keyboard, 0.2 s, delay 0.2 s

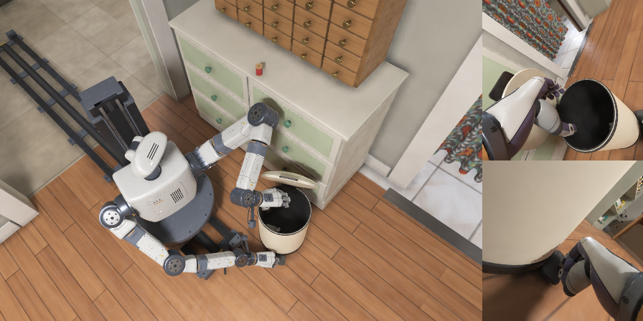R 38 1810 446, 34 94 4, 94 -34 1, 0, tips 21 44 80, 18 47 124, 6 44 74, -10 40 66, -22 39 59. L 49 1368 558, 13 98 18, -98 15 -11, 74, tips 15 -2 124, 21 -91 125, 4 -91 125, -12 -91 122, -27 -93 108. Base. Camera 1836, -6 86 50, 100 7 0

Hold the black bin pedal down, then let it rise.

R> r6 L> a7 r18 s21 k2 e7 x1
